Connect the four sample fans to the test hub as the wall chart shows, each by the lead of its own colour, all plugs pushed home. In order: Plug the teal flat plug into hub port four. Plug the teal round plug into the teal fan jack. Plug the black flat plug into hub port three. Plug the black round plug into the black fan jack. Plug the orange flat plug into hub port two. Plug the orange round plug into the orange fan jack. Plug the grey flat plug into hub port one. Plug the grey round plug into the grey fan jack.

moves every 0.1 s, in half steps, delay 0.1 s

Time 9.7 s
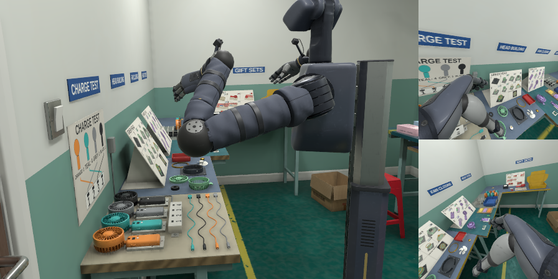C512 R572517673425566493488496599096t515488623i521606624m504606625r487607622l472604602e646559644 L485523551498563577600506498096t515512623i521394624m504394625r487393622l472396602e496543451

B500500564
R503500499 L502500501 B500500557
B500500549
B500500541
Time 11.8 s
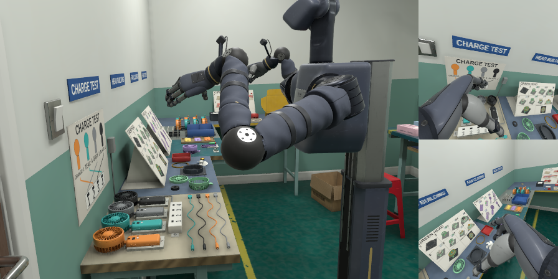C512 R537517660429566475463496593071t515488623i516605624m506543578r490539571l478538564e616560651 L483522522479563575597506523096t515512623i521394624m504394625r487393622l472396602e518542427

Rr500501496l501501496
Li498500500m500512501r500507501l500501500
Rl500501498 Li496500500m500543488r500533498l502518507
Li495500500m501559464r502562474l505549500
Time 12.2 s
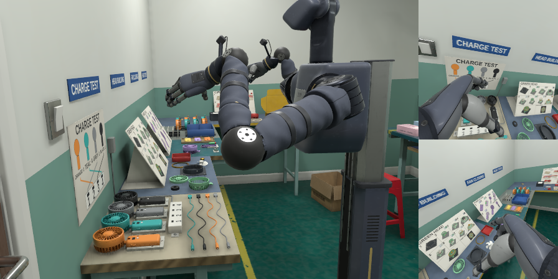C512 R537517660429566475463496593072t515488623i516605624m506544574r490540567l479539560e616560651 L483522522479563575597506523096t515512623i520394624m504400626r487397622l472397603e518542427

Lm502546454r502556453l507563475
Li498500500m502522464r503533451l505546453
Lm501505484r502508471l503518460
Lm501502493l500501479
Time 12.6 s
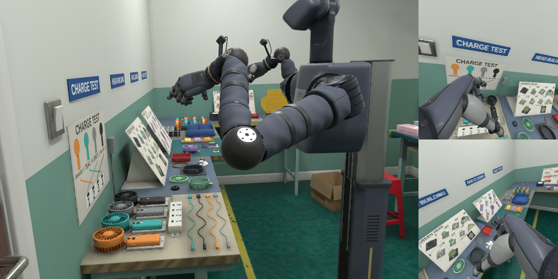C512 R537517660429566475463496593072t515488623i516605624m506544574r490540567l479539560e616560651 L483522522479563575597506523072t515512623i516396624m506455582r490459580l478461582e518542427

Lm500500495l501500496
R496502500500498500500t500507501i499493501 L498506499t500493501i499507501r500499496l501499496
R483508498503496499500t500512501i499489501 L493516496503498499500t500488501i499511501
R469516496505492498500t500512501i500488501 L486532493503494499500t500487501i500512501l500499498
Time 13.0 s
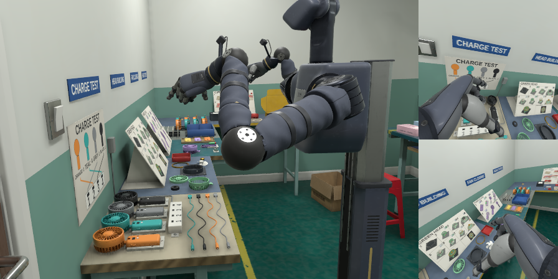C512 R536518660430566474462496592066t515491624i515601625m506544574r490540567l479539560e616560651 L483523522479563575597506523066t515509624i515399625m506456574r490460568l479461561e519544426

R451524491508486497500t500511498i500487493 L479550488504490500500t500489498i500513493
R433532487509480495500t500511492i500487487 L476568481505486498500t500489492i500513487
R416540481513476495500t500513484i501487483 L474588476506482496500t501486483i501513483
R403544475518474495500t500511484i501490488 L475602470504480495500i501510488
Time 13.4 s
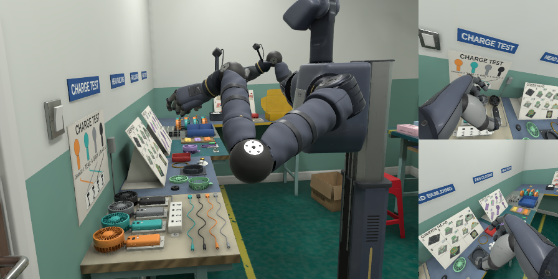C512 R524524658435570470451491587041t515508620i515582616m506544574r490540567l479539560e614559652 L478536519473561575595503532040t516492620i515418616m506456574r490460567l479461560e526554423

R398546468521470494500t501511489i502490495e482470523 L480608463502478496500t501489489i502510494e555550474
R396548458524468496500t501512496i501490499e476460526 L490610457499476497500t500489496i501510499e558542473
R398546450528468498500t501510499i501488500e465456530 L500610453495476496500t501490499i501505500e558540477
R401544443530468497500t501510500i500495500e456448532 L508606453493476492500t500492499i500505500e554538480
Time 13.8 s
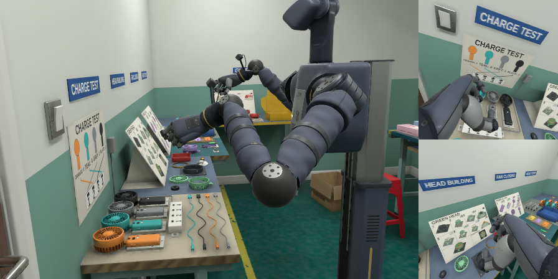C512 R505533652444577468434482573023t516520607i517572608m506544574r490540567l479539560e610553656 L474557511464561571589501545023t517480607i517429607m506456574r490460567l479461560e535562419

R406544436533468496500i501495500e448438534 L515600452490478493500t499502500i500502500r500500499e553528483
R411542432537468498500e440430531 L519590456490480493500t500498498i501508497m500500498r500500497l500500498e545522484
R418540426540466500500t500498499i501497499r500500499 L520574463492484494500t500501500i500502500m500500501r500500499l500501500e537516489
R423540425540466500500t500502497i501491496m500500498r500500497l500500498 L518556469493488496500t501497500m500500501l500500501
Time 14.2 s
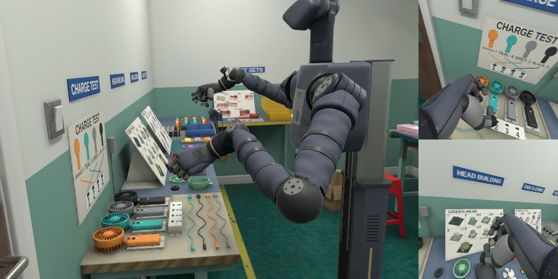C512 R482545637455586478416467544009t517530607i518564608m506543574r490540567l479539560e594535665 L477581500456568559580499560014t517475606i518435606m506456573r490460565l479461559e549569414

R430540425541468502500t500502500i500499500m500500501r500500499l500499500 L513538478493490496500t500498500i500502500m500500501l500500501
R438540427543468503500t501505498i501495498m500500499r500500499l500500499 L506522487t501491497i502509496m500500497r500500498l500499498
R446540429544468501500t500501501i499503502m500500502r500500501l500500501 L502510496t500499500i500501500m500499500r500500501l501500500
R453538432544468501500 Li499497502m500500501
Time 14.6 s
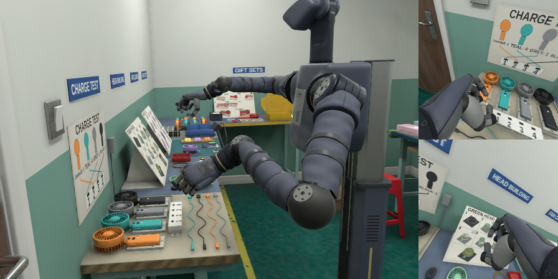C512 R467554622458591496410459510004t518532605i519560606m506543573r490540565l479539559e575517666 L479588495454571554576500565006t517469605i519440605m506457573r490460564l479461559e552571413

R458538435545468504500 Ll500500501
R465540440545468504500e414438467
R471542446545470504500i500501500e418442462 Li500499500
R476538453544470506500e424450456
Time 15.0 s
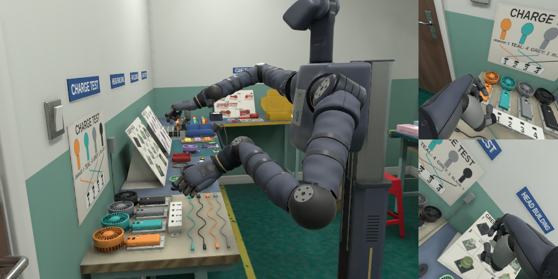C512 R458563609455588516412460474006t517532606i518562608m506543575r490540566l479539559e556503659 L479589495454571554576500565011t517472606i517435608m506457574r490460566l479461559e552571413

R482542455545470504500
R485542462545470504500
R489544468545470504500e441482458
R493544474545472504500e443476452
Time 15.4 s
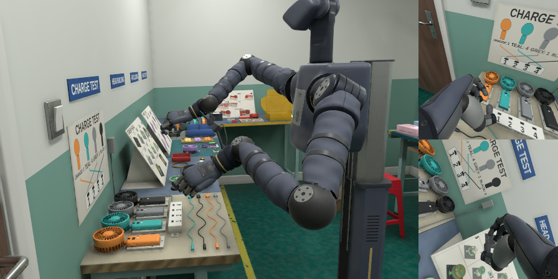C512 R454572600446577534423472443007t517532606i518563608m506543575r490540566l479539559e541497649 L479589495454571554576500565011t517472606i518435608m506457574r490460566l479461559e552571413

R495544478543472503500e449486455
R497540483538474503500
R499532488532480502500
R499526493523484502500
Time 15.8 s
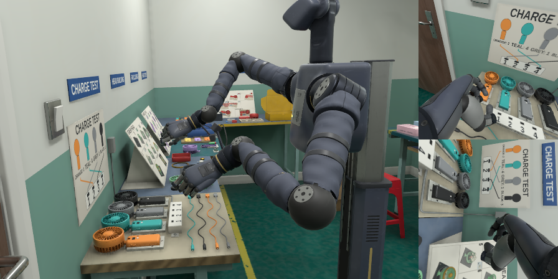C512 R453580596436563544437492422007t517532606i518563608m506543575r490540566l479539559e531496641 L479589495454571554576500565011t517472606i518435608m506457574r490460566l479461559e552571413

R500518496517488502500
R501510498511494501500e496510500
Re500508504
hold
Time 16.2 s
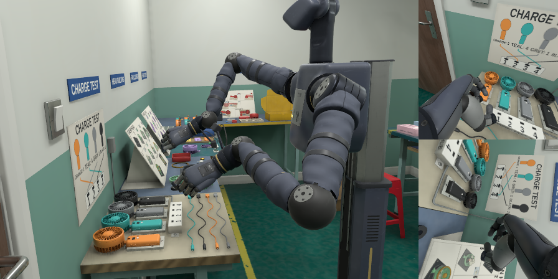C512 R452584595433557547443500418007t517532606i518563608m506543575r490540566l479539559e530497640 L479589495454571554576500565011t517472606i518435608m506457574r490460566l479461559e552571413

hold
hold
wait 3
R499500497
hold
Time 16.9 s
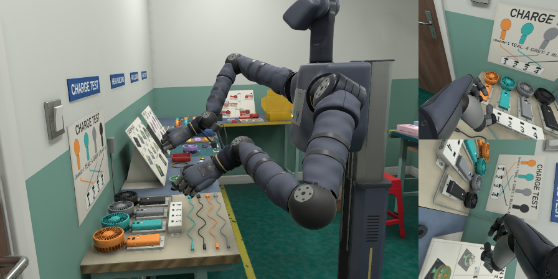C512 R452584595433557546443500418007t517532606i518563608m506543575r490540566l479539559e530497640 L479589495454571554576500565011t517472606i518435608m506457574r490460566l479461559e552571413

R500500500
hold
hold
R502498505
R501498521504502500500
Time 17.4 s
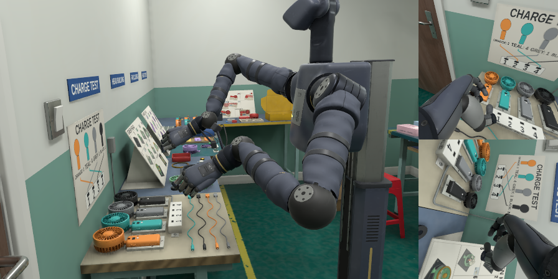C512 R452583596433557547443500418007t517532606i518563608m506543575r490540566l479539559e530497640 L479589495454571554576500565011t517472606i518435608m506457574r490460566l479461559e552571413

R503496544509504500500
R508496566511508501500
R515496588513512500500e541496534
R522496604517514497500e553500542
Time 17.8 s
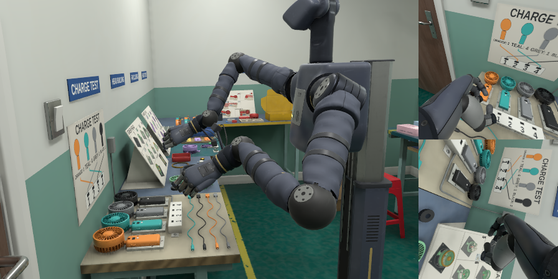C512 R454583610436553555439507421007t517532606i518563608m506543575r490540566l479539559e536496645 L479589495454571554576500565011t517472606i518435608m506457574r490460566l479461559e552571413

R532500616518514495500e564504547
R545508622517516493500e572510549
R558518622518516491500e579518548
R569530614515516487500e583528545
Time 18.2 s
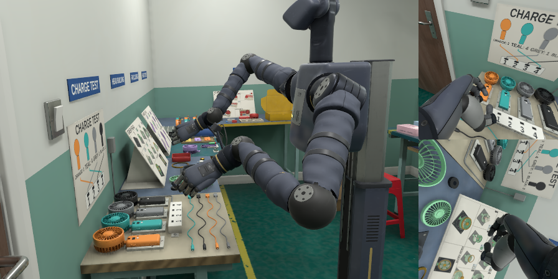C512 R464584637445548568431520430007t517532606i518563608m506543575r490540566l479539559e552499656 L479589495454571554576500565011t517472606i518435608m506457574r490460566l479461559e552571413

R574536599511516487500e586540542
R566528575504514491500e584546537
R545514544498512499500e574548527 L501500498
R527506522496512505500e564556520
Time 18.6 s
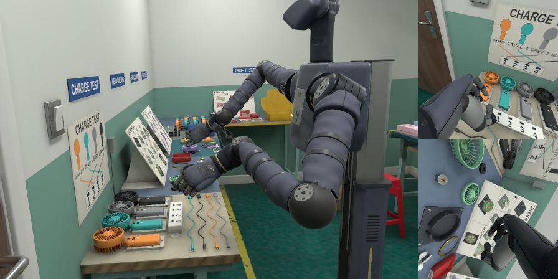C512 R477590653455549575426527438007t517532606i518563608m506543575r490540566l479539559e567506663 L479588495454571554576500565011t517472606i518435608m506457574r490460566l479461559e552570413

R518508504494508504500e554566513
R509512487491504505500e545572509
R500516469488502505500e534578503
R492516456487498505500e521578499 Le500504500
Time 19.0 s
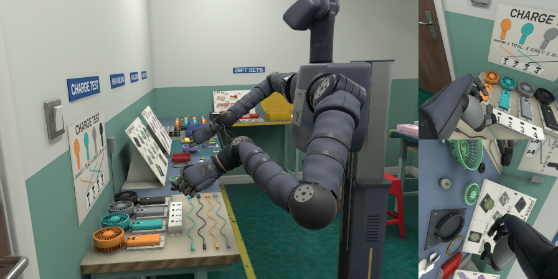C512 R480593651456552573423519440007t517532606i518563608m506543575r490540566l479539559e581524666 L479589495454571554576500565011t517472606i518435608m506457574r490460566l479461559e552571413

R483512443487492505500e508576493
R474506430488488505500e493574488
R472506422488488505500e485570486 L500500500
R469498418490486506500e478562485
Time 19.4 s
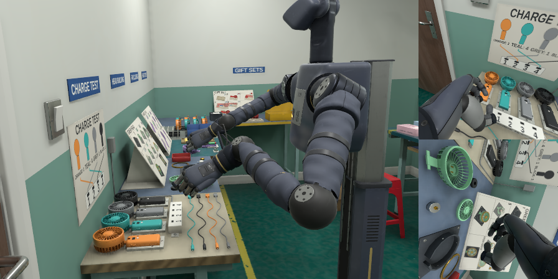C512 R475595636449557564427510433007t517532606i518563608m506543575r490540566l479539559e580541664 L479589495454571554576500565011t517472606i518435608m506457574r490460566l479461559e552571413

R471492419490484506500e475552483
R473490424492484507500e474542485
R475486432495486506500
R480486441496488505500
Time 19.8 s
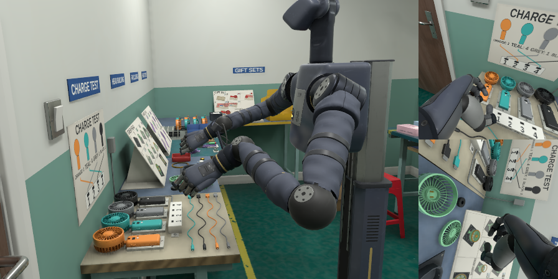C512 R468593619440558555434503425007t517532606i518563608m506543575r490540566l479539559e574551660 L479588495454571554576500565011t517472606i518435608m506457574r490460566l479461559e552571413

R484488455496490505500
R489492468498492504500
R495494482499494502500
hold
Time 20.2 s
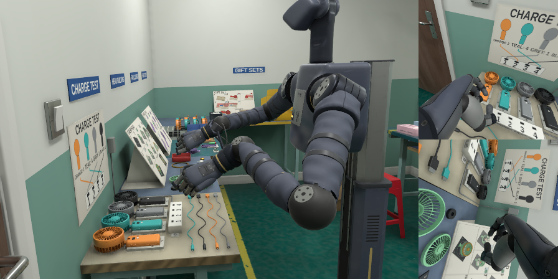C512 R466591611435557550439501421007t517532606i518563608m506543575r490540566l479539559e571555658 L479588495454571554576500565011t517472606i518435608m506457574r490460566l479461559e552571413

R500500500
hold
hold
L500504518498504499500
L499508542496510498500
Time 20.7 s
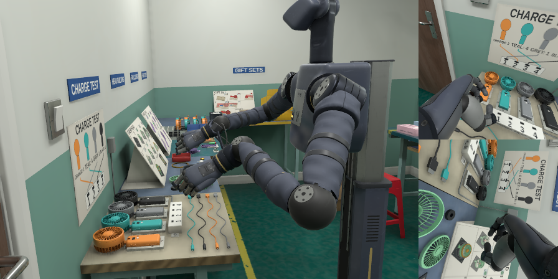C512 R466591611435557550439500420007t517532606i518563608m506543575r490540566l479539559e571555658 L479589496454571554576500565011t517472606i518435608m506457574r490460566l479461559e552571413

L497512574493518496500e457518546
L495516600491526496500e445520562
L495518615489530495500e441522576
L496520623489532495500e442518583
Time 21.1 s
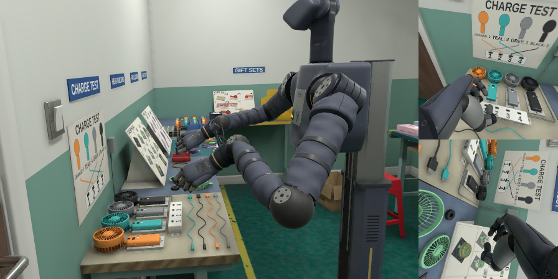C512 R466591611435557550439500421007t517532606i518563608m506543575r490540566l479539559e571555658 L479592517467576556587501549011t517472606i518435608m506457574r490460566l479461559e541576427

L497520623489532495500e443512585
L498522622489532495500e446506587
Re496494503 L496524618490532497500e454500584
L495528611491528496500e462498582
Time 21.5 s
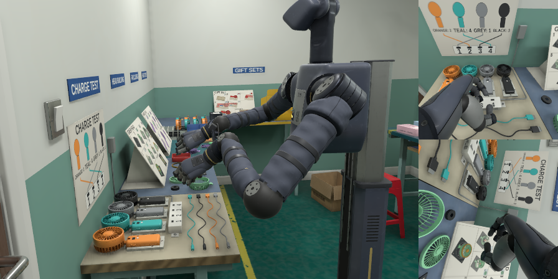C512 R466591611435557550439500421007t517532606i518563608m506543575r490540566l479539559e571555658 L479597541482581556596501529011t517472606i518435608m506457574r490460566l479461559e531578442

L497542592493522496500e476500571
L497554574495518497500
L495564555496514498500
L495566542498508499500
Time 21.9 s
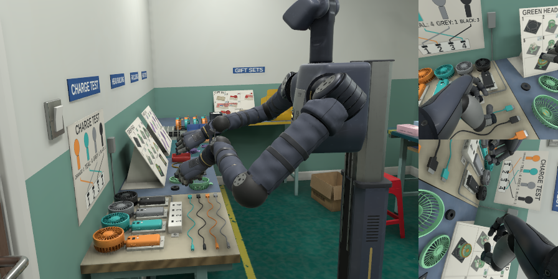C512 R466591611435557550439500421007t517532606i518563608m506543575r490540566l479539559e571554659 L478609562494584553599500512011t517472606i518435608m506457574r490460566l479461559e526579461

L498552528498504499500
L498534517500504500500
L499516506
L500506500
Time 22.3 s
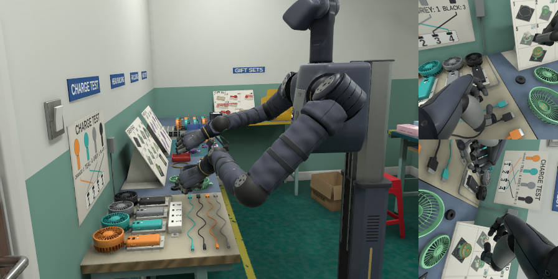C512 R466591611435557550439500420007t517532606i518563608m506543575r490540566l479539559e571554659 L478617567496585553600500508011t517472606i518435608m506457574r490460566l479461559e527581465

hold
hold
L497508510500498496500
L497518521501498489500e493496523
L496530531503498486500e494496535
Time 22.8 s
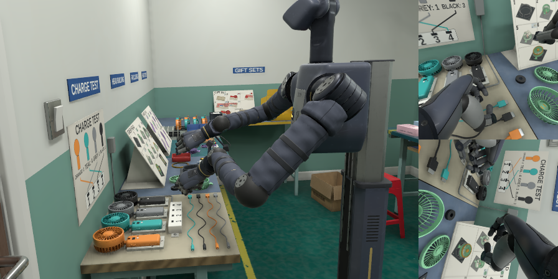C512 R466591611435557550439500420007t517532606i518563608m506543575r490540566l479539559e571554659 L478619568497585553600497509011t517472606i518435608m506457574r490460566l479461559e527581468

L493536537502498483500
L494536530500500487500
L496530518502500492500
L499522506
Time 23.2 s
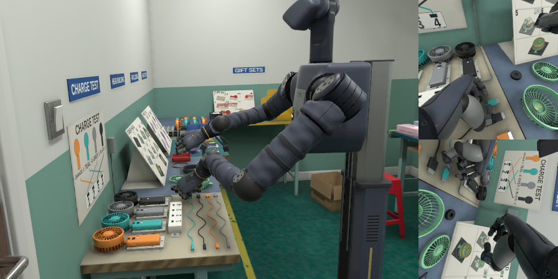C512 R466591611435557550439500420007t517532606i518563608m506543575r490540566l479539559e571554659 L477626575506584554599487510011t517472606i518435608m506457574r490460566l479461559e527581475

L500514500
L495506497500500504500
L487502498498500508500
L485504499498500513500
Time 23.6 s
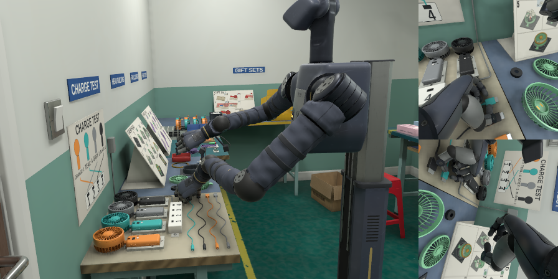C512 R466591611435557550439500420007t517532606i518563608m506543575r490540566l479539559e571554659 L476629575505584554599488510011t517472606i518435608m506457574r490460566l479461559e527581476

L485504499497500514500
L487504498498500513500
L490506497499500511500
L496508498498500508500
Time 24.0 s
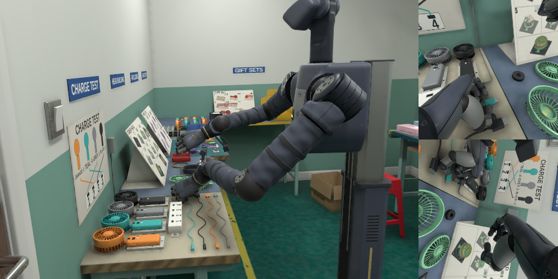C512 R466591611435557550439500420007t517532606i518563608m506543575r490540566l479539559e571554659 L472629575497585553599497510011t518472606i518435608m506457574r490460566l479461559e528582476

hold
Lt499500501
hold
Lt498501501
